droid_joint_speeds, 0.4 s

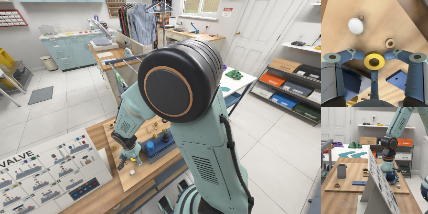R joints -25 16 127 -8 29 22, 320 157 13, 0 0 -100, 99 16 0, 49, tips 0 -32 134, 28 16 134, -28 16 134. Torso joints 243. Base. Camera 43 165 634, 60 -39 -69, -55 -84 0

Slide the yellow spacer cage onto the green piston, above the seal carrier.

[0.00, 0.00, 0.00, 0.00, 0.00, 0.00, 0.81, 0.000, -0.007, 0.001, -0.007, -0.004, -0.004, 0.008, -0.003, -0.004, 0.000, 0.000, 0.000, 0.000]
